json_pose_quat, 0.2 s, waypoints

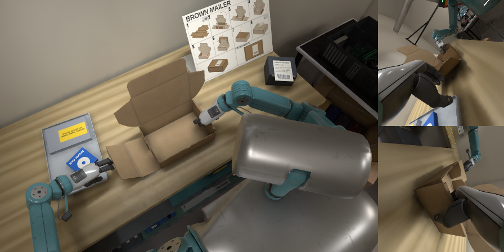R 500 -98 33, 42 0 -91, -1 100 0, 3, tips 15 38 123, 20 56 124, 4 56 124. L 502 325 49, 19 -41 -89, -8 90 -43, 43, tips 15 -17 125, 21 -75 125, 4 -76 126. Base. Camera 82 218 913, 42 -25 -87, -53 -85 -1
{"right": {"position": [0.500, -0.098, 0.033], "rotation": [0.216, -0.007, 0.976, -0.001], "gripper": 0.003, "thumb": [0.015, 0.038, 0.123], "index": [0.020, 0.056, 0.124], "middle": [0.004, 0.056, 0.124]}, "left": {"position": [0.502, 0.325, 0.049], "rotation": [0.082, -0.062, 0.971, -0.214], "gripper": 0.043, "thumb": [0.015, -0.017, 0.125], "index": [0.021, -0.075, 0.125], "middle": [0.004, -0.076, 0.126]}, "base": [0.000, 0.000, 0.000]}

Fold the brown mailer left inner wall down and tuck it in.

{"right": {"position": [0.500, -0.098, 0.031], "rotation": [0.215, -0.006, 0.977, 0.000], "gripper": 0.000, "thumb": [0.021, 0.072, 0.106], "index": [0.020, 0.037, 0.115], "middle": [0.005, 0.040, 0.115]}, "left": {"position": [0.502, 0.296, 0.055], "rotation": [0.086, -0.050, 0.941, -0.323]}}
